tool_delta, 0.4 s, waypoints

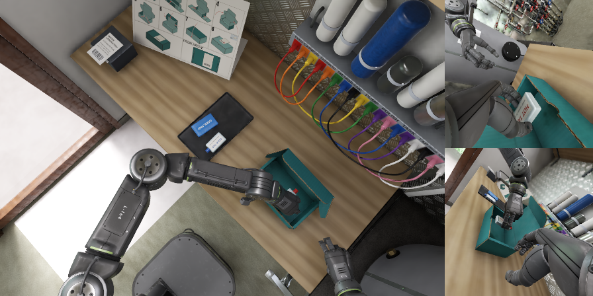R 304 905 -109, 7 96 27, -21 -25 95, 38, tips 13 14 104, 20 65 106, 5 65 105, -8 33 56, -18 33 50. L 208 957 42, 30 91 27, -67 0 75, 36, tips 13 -15 104, 20 -63 105, 5 -64 105, -9 -36 47, -18 -35 43. Base. Camera 1059, 0 98 22, 100 0 0

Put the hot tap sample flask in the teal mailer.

R500500500501500501501t500500500i500500500r500500500l500500500 L520495572501499501485t501488498i499506499m500505499r500500500l500500500 B500500500
